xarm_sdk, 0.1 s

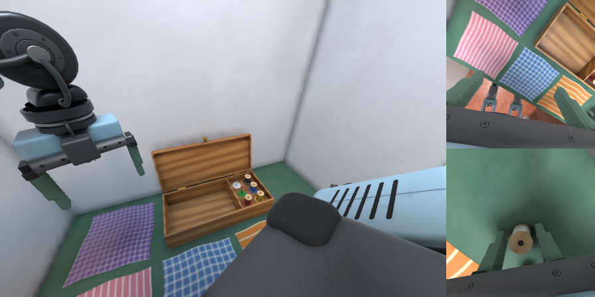R 124 -599 24, 11 -17 -98, -81 -59 1, 44. L 431 -29 406, 0 0 -100, 0 -100 0, 110. Base. Head -42 33. Camera 132 -60 616, 62 -56 -55, -67 -74 0
right.set_servo_cartesian([124.0, -599.3, 24.3, 179.3, -11.6, -53.7])
right.set_gripper_position(343)
left.set_servo_cartesian([431.2, -29.0, 405.7, 180.0, 0.0, 0.0])
left.set_gripper_position(850)
base.move(0.0, 0.0, 0.0)
head.move(-42.1, 33.1)

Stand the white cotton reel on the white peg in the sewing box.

right.set_servo_cartesian([124.0, -599.3, 25.3, 179.3, -11.6, -53.7])
right.set_gripper_position(304)
left.set_servo_cartesian([431.2, -29.0, 405.6, 180.0, 0.0, 0.0])
